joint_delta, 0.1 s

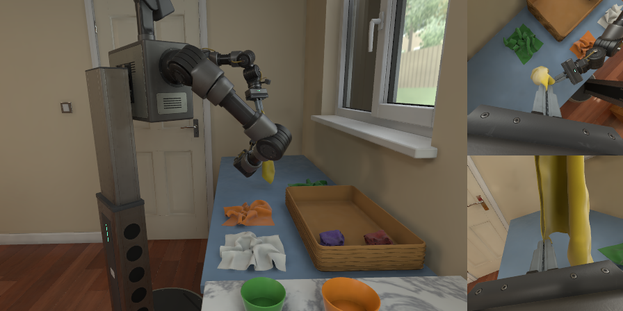R joints 40 33 -102 98 42 -21 47, 540 -71 953, 79 57 -22, 58 -81 0, 1. L joints 102 -4 -100 58 -69 27 61, 597 -67 1186, -4 -33 -94, -99 13 0, 2. Torso joints 895. Base. Camera -448 -1094 1299, 63 75 -22, 76 -65 -2

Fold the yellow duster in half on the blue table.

R508508498520486482496499 L498511505516500492504498 B500500500
